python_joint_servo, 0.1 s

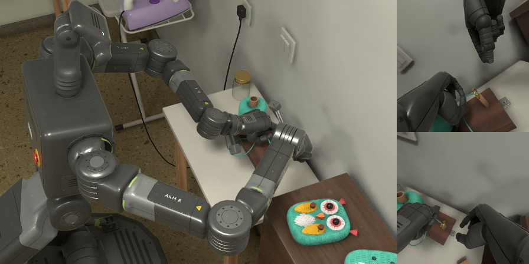R joints 97 50 -88 91 88 -56 46, 589 -179 130, -21 40 -89, 98 8 -19, 5, tips 15 33 125, 16 61 126, 6 44 75, -10 40 66, -21 39 59. L joints 78 7 -89 90 4 -83 89, 597 -75 71, 47 0 -88, -88 1 -47, 0, tips 18 -40 106, 19 -51 107, 6 -45 63, -10 -43 55, -22 -42 51. Torso joints 187. Base. Camera -33 -1079 1414, 25 62 -75, 93 -37 0
right.servo_j([1.687, 0.868, -1.536, 1.581, 1.544, -0.976, 0.806])
right.gripper.move(0.005)
right.move_thumb(0.015, 0.033, 0.125)
right.move_index(0.016, 0.061, 0.126)
right.move_middle(0.006, 0.044, 0.075)
right.move_ring(-0.010, 0.040, 0.066)
right.move_little(-0.021, 0.039, 0.059)
left.servo_j([1.364, 0.115, -1.558, 1.578, 0.074, -1.456, 1.546])
left.gripper.move(0.000)
left.move_thumb(0.018, -0.040, 0.106)
left.move_index(0.019, -0.051, 0.107)
left.move_middle(0.006, -0.045, 0.063)
left.move_ring(-0.010, -0.043, 0.055)
left.move_little(-0.022, -0.042, 0.051)
torso.move(0.187)
base.move(0.000, 0.000, 0.000)

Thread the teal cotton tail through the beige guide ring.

right.servo_j([1.675, 0.862, -1.540, 1.583, 1.530, -0.964, 0.816])
right.move_thumb(0.015, 0.032, 0.125)
right.move_index(0.015, 0.061, 0.126)
right.move_ring(-0.010, 0.041, 0.065)
right.move_little(-0.021, 0.040, 0.059)
left.servo_j([1.355, 0.083, -1.559, 1.547, 0.063, -1.456, 1.549])
left.move_thumb(0.019, -0.047, 0.102)
left.move_index(0.020, -0.047, 0.105)
left.move_middle(0.006, -0.044, 0.063)
left.move_ring(-0.010, -0.043, 0.056)
left.move_little(-0.022, -0.041, 0.051)
